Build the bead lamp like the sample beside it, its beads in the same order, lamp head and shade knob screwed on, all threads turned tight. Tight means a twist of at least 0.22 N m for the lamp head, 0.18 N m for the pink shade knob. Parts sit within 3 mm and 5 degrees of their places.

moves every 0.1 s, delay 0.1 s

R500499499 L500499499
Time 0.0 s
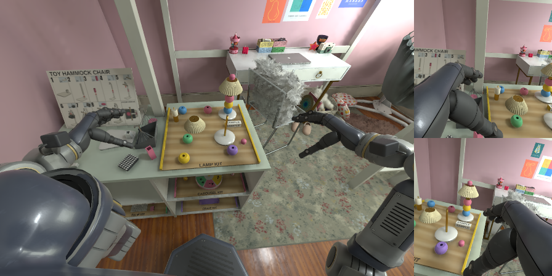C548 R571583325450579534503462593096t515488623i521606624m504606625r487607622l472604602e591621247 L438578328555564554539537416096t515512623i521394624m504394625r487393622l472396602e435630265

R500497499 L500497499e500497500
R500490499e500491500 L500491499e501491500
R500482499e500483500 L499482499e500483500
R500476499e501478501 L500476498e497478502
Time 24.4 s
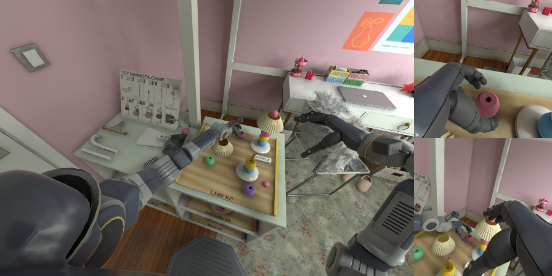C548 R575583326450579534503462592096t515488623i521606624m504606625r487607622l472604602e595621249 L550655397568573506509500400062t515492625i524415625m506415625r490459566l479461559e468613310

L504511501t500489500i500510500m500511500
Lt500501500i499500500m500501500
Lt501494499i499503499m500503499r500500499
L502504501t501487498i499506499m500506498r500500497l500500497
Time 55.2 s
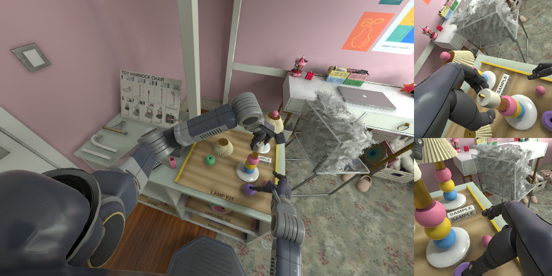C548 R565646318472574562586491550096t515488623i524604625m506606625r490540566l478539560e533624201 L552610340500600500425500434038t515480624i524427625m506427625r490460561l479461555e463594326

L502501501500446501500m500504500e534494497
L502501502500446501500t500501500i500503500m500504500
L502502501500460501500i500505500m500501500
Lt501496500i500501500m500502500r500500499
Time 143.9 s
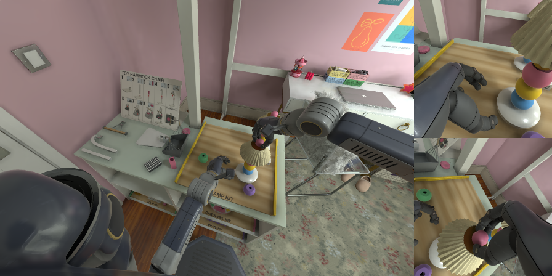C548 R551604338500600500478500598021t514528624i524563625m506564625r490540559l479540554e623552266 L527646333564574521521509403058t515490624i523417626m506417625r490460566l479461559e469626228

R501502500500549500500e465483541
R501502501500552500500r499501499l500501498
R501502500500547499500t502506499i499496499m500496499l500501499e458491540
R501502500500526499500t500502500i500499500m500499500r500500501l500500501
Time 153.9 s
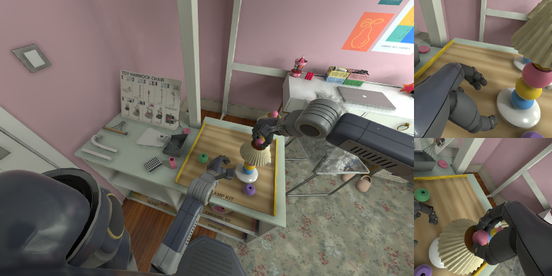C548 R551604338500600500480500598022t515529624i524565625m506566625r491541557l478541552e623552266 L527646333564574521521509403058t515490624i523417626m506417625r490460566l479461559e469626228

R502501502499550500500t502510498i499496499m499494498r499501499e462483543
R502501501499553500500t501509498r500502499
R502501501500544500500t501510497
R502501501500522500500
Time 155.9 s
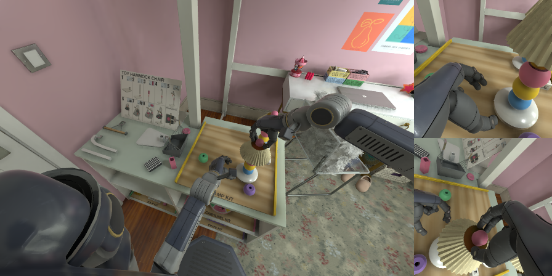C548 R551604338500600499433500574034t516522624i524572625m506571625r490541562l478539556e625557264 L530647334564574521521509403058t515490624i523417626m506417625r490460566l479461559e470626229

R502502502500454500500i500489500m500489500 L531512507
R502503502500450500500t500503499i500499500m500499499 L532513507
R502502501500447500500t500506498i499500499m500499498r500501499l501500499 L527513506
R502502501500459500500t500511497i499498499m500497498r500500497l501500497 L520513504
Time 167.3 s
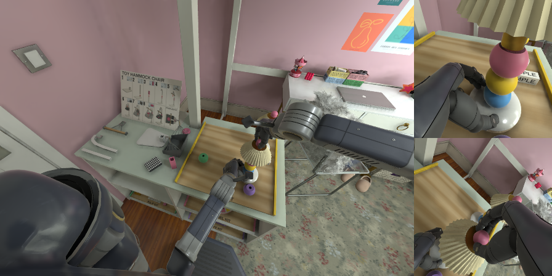C548 R551604338499600500518500598020t514531624i524564625m507568625r490540563l479539557e618549274 L545657337565573520520509402057t518489624i523418625m508416625r490459563l478460557e478627236

R503501502500530500500t507530488i498488496m499486495r500500497 Lr500500501
R504501501499531500500t508532486i498487495m499483493r500500497l500500498
R504501501499525500500m499482493l500500498
R504501500500513499500t511531486m499481492r500501497l500500498
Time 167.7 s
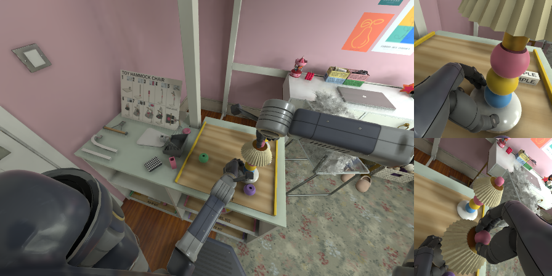C548 R551604338499600501559500580018t510533623i524561624m507569625r490540560l479540554e609547283 L546657336565573520520509402057t518489624i523417625m508416625r490460564l478460558e478627235

R504501500t513531486i497489496l500501498
R504501500499501500500
hold
Rt500526488i498489496m499478491r499501499l500501499
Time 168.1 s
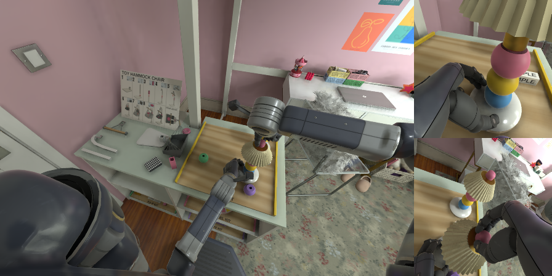C548 R551604338500600501568499573011t520538622i523559624m506569625r491541557l479541552e606547285 L546657336565573520520509402058t518489624i523417625m509416625r490460564l478460558e478627235

R501502500500500500500i499489496m499488495
R500503500t496514493i498486496m499491497r499502499
Rt497514493i498485495m500493498
Rt497515492m500492497
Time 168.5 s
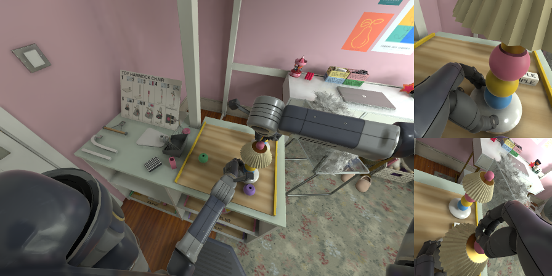C548 R551604338500600502569498573000t522551618i523559624m506556621r490542556l478542551e606547286 L546657336565573521520510403058t517490624i523417625m509416624r490460564l478460558e478627235

Ri498484494m500491497
Rt497510495i498487495m499495498r500500501l500500501
R502504498498498501500t496491503i499500499m500507502r500499502l501498503 Lt498498500
Rt495471506i501514501m500518503r500498506l501497505
R501504498498500500500t494465506i501518501m501520503r500498509l501498507
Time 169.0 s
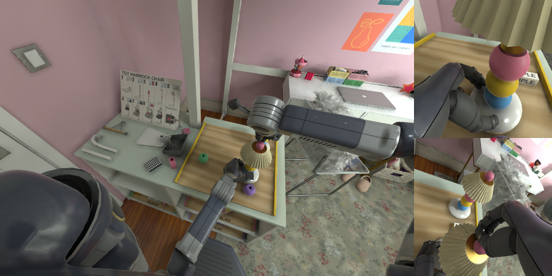C548 R551603338500600502568499573000t520552618i523559625m506555622r490542557l478541552e606547285 L546657336565573521520510403058t517490625i523417625m509416624r490460564l478460558e478627235

Rt494462506m500515502l500499506 Lt498497500i500501500m497501501
R500507498499498501500t493464504 Lt499496500r500500499l501500499
Rt493467502i500502500
R501507498498499500500t492471501i500500499m500501500 Lr500500498
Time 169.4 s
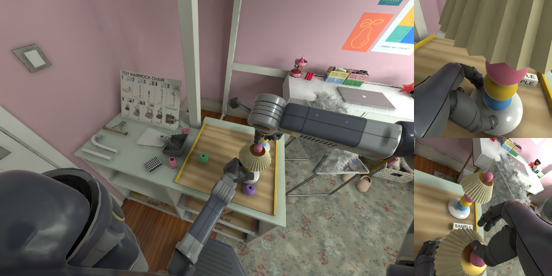C548 R551603339500600502568499573033t519528622i524577626m506575625r490540565l478539559e606547286 L546656337565573522520511403056t516490625i524418625m510418623r490460564l478460558e479627235

R501506498t492478499 Lt500502500i500499500m497499502r500500502l500500502
Rt499505501 Lt494506500m498499501l500500502
R501502501t502514501 Lt494506500
Rt503516501 Lt493507500i500499500r500500501
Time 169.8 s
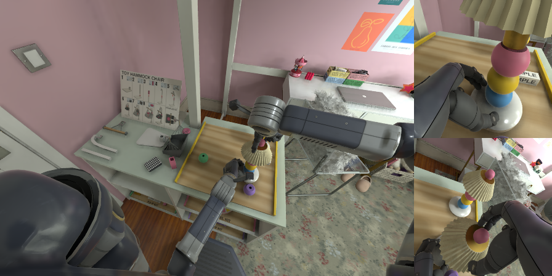C548 R551604338500600500568500573060t512501623i524577625m506576625r490540566l478539559e606547285 L546657337565573521521510403053t520486624i524418625m508418624r490460565l479460559e479627235

Lt492507499
Lt492508499m498498501
Lt491508499
R501503502 Lt491508500m497497502
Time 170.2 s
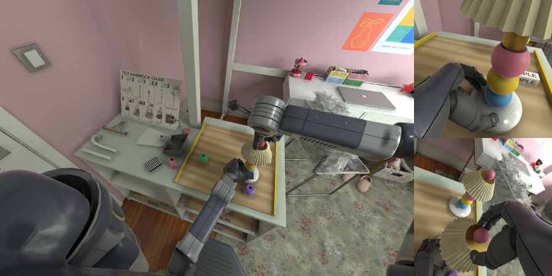C548 R551604338500600500568500573045t514517624i524577625m506576625r490540566l478539559e606547285 L546657337565573521521510403055t518487624i524417625m507418625r490460566l479460559e479627235

Lt491508500
Lt491508500
Lt491508499
Lt491508499m498496501
Rt501504500i500496501m500495500 Lt490508499
Lm498495501
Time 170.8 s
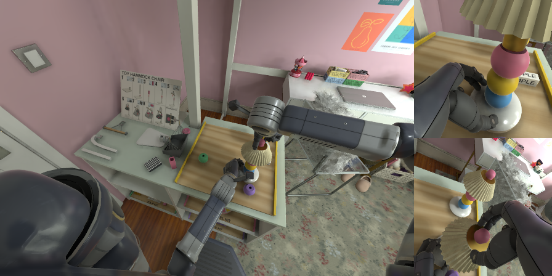C548 R551604338500600500568500574045t514517624i524577625m506576625r490540566l478539559e606547286 L546657337565573521521510403056t516489624i524417625m506418625r490460566l479460559e479627235

Ri500496500
R503502501t500503499 Lt490508499
R503502502500496500500t501511498i499495499m500494498r500500498l501500499
R502502502500479500500t501520495i499490498m500490497r500500497l501500497 Lm498494501
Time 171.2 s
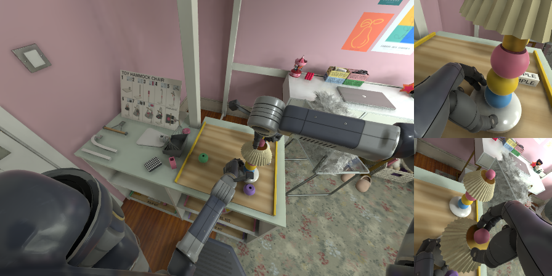C548 R551604338500600500568500573036t515521624i524572625m506572625r490540566l478539559e606547286 L546657337565573521521510403056t516489624i524417625m506418625r490460566l479460559e479627235

R502502501500463501500e524498477
R503502501499456501500t502521493i499489497m500488496r500500497l501500497 Lt489509498m499494501
R503502501500459500500t501520493m500487495r500500497l501501498e522504474
R503502502500476500500t499522491i498490497m500486494l501501498 Lm499494501
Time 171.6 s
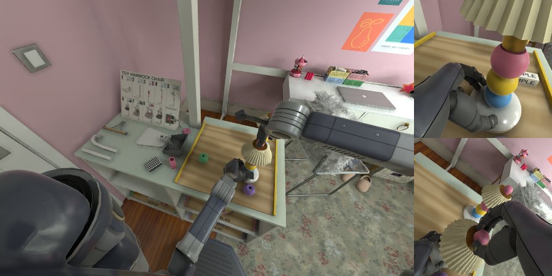C548 R551604338500600500526500596019t519533622i523565624m506568624r490540563l479539556e616549276 L546657337565573521521509403056t516489624i524417625m506417625r490460566l479460559e479627235

Rt496521491r500500497l500500498
Rt495525490i498486497m500482494l500500498
R502501502500503501500i499486496r500501497l500500498 Lt490508499
R503502501500514500500t495526489m499481494l500501498 Lm499494501
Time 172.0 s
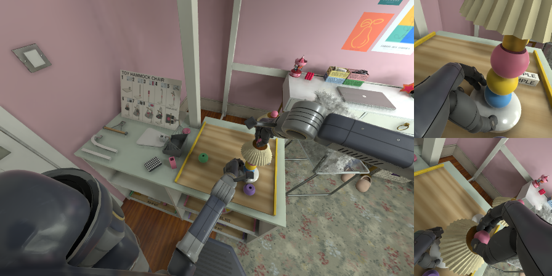C548 R551604338500600500505500600016t521534622i523563624m506567624r490540559l479540554e620550271 L546657337565573521521509403057t515490624i524417625m506417625r490460566l479460559e479627235

R504502501500525500500
R504502501500530500500t496527488i498490497m499480492r500501498l500501499e475488527 Lt489508499
R505503501499531500500e472489528 Lm499494501
R505503500499532500500i499493498m499479491r500501499l500501499e471494528
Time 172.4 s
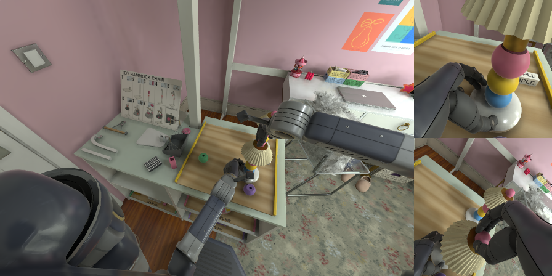C548 R551604338499600501535500594015t516534623i523559623m507568626r490541557l478541552e615548277 L546657337565573521521509403058t515490624i524417625m506416625r490460566l479460559e479627235

R505503500499529499500e473496525
R505503500499518499500t506528488i499496498m497477490r499501499
hold
Rt509528488i499498499 Lm498496501
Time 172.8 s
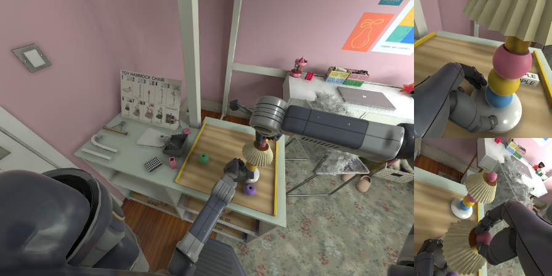C548 R551604338500600501567499574014t509534622i523556623m508569626r490542556l478542551e607547285 L546657336566573521521509403058t515490624i524417625m507416625r490460566l479460559e479627235

hold
Rt505528487i499496499m497474489
R502502501500500500500t500521489i499491497m498480492 Lm497497501
Rt498513494i498487496m499488496 Lt500499500
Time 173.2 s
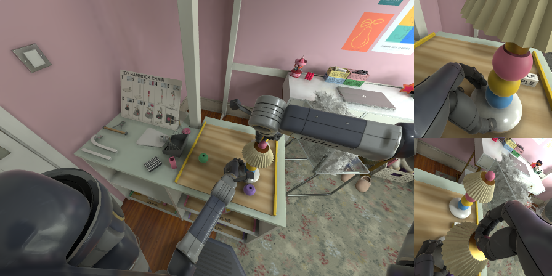C548 R551604339500600501568499574000t521549617i523558623m506557622r489543556l478542551e606547285 L546656336565573521520510403064t508495624i524417625m509415625r490460566l479460559e479627234

Ri498485495m499493498 Lt502496501
Rt499510495i497485494m499492497 Lt504495501m495498502
Rt500512494i497484494m500491496 Lt505494501m495499502
Ri497484494m500491496 Lt506493501
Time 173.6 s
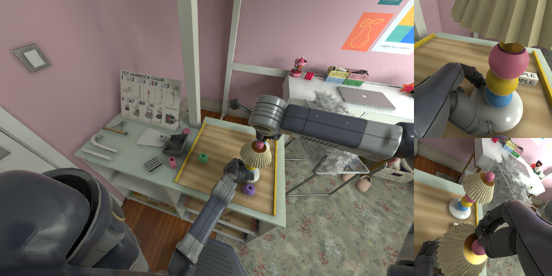C548 R551603339500600502567499574000t519553617i524558624m505552621r489543556l478542551e606547285 L546657336565573522520511403065t507495624i524417625m509414625r490460566l479460559e478627234

Lt508493500m494500501
R501504499t500509495i498486495m499493497r500500501l500500501 Lt507493500
R502505498t498494501i499497498m501503500r500500503 Lt506493500m494501501
R503505498498500500500t497476506i501509501m501516503r501498508l501498506
